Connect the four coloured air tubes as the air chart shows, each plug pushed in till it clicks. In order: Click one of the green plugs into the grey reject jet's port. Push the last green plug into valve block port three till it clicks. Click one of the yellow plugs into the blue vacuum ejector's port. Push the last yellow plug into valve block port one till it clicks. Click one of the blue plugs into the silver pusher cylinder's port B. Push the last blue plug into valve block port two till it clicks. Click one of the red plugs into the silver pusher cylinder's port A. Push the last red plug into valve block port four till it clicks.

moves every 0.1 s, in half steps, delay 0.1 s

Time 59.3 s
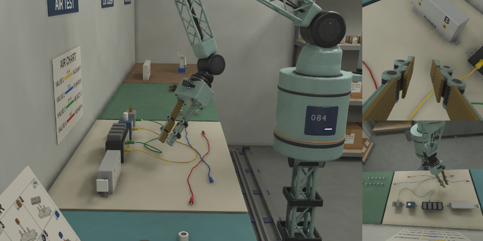C516 R497625637454575453428498569034e502449673

R565506461498460496500
R565508461500458497500
R565510461500458497500
R564512460500458497500
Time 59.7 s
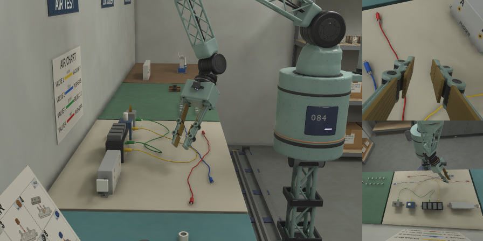C516 R510627629468576443412498547034e502449674

R564516460500460497500
R564518460501460496500
R564522460501460496500
R561528463500460497500
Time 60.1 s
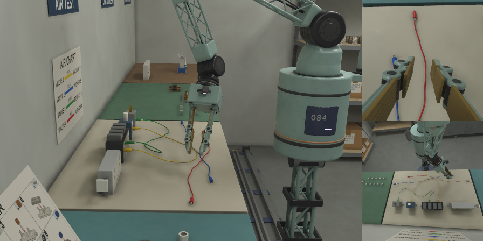C516 R523630621485577438402499521034e501451670

R553534467500462497500
R542538473500466497500
R530536481501472498500
R515528492501482498500
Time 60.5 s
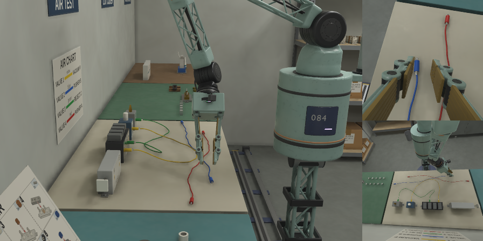C516 R533637615502577437400499497034e499457663

R505516497501490498500
hold
R500502500500498500500
hold
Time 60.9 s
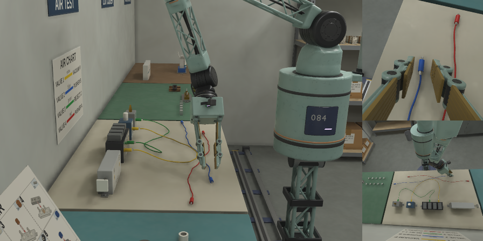C516 R534640614506578437400500490034e498460661

hold
R501506496500500500494
R502514491
R502526486
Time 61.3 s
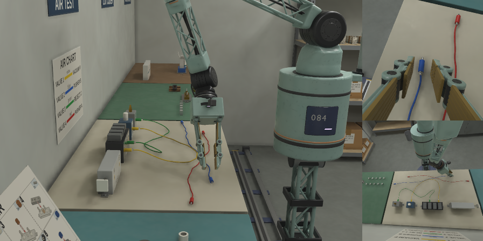C516 R535640614506578437401500490031e498461661

R500532484
R501532487
R501528493500500500500
R503520497
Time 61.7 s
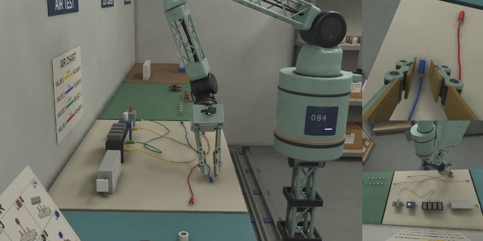C516 R535647611507578437401500489028e496467657

R501512498
R500506500
R498502499502500501490
R500502500500500500490
